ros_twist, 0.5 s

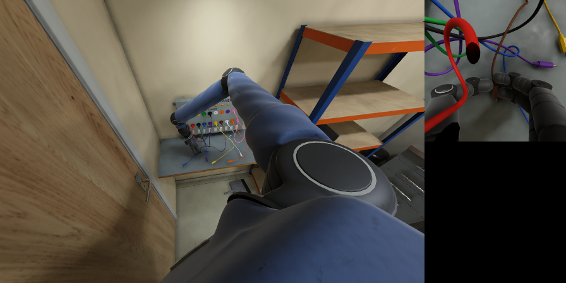R 729 -501 15, -15 -27 -95, -89 46 1, 3, tips 0 -15 158, 15 6 160, -15 15 160. Base. Head -44 46. Camera 116 -64 912, 49 -48 -73, -70 -72 0

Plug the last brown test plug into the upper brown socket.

twist: {linear: {x: 0.000, y: 0.000, z: 0.000}, angular: {x: 0.00, y: 0.00, z: 0.00}}
gripper: {position: 0.000}
thumb: {thumb_x: 0.000, thumb_y: 0.011, thumb_z: -0.006}
index: {index_x: 0.000, index_y: -0.010, index_z: -0.005}
middle: {middle_x: 0.000, middle_y: -0.010, middle_z: -0.004}
cmd_vel: {linear: {x: 0.000, y: 0.000}, angular: {z: 0.000}}
head: {pan: 0.00, tilt: 0.00}
